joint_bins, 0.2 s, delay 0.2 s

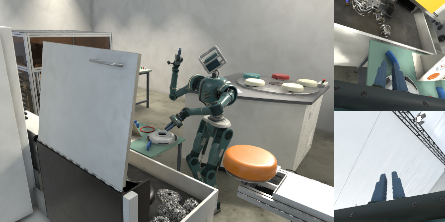R joints 28 48 32 140 31 6 -2, 209 -299 1545, 2 38 92, 37 86 -36, 13. L joints 84 39 -110 116 19 -65 -57, 532 112 977, 78 -10 -61, 17 -92 37, 13. Torso joints 462. Base. Camera 1390 1752 1747, -44 -84 -32, -89 45 3

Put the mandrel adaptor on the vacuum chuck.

120 141 110 129 112 132 115 29 116 106 120 122 132 96 129 30 128 128 128 128
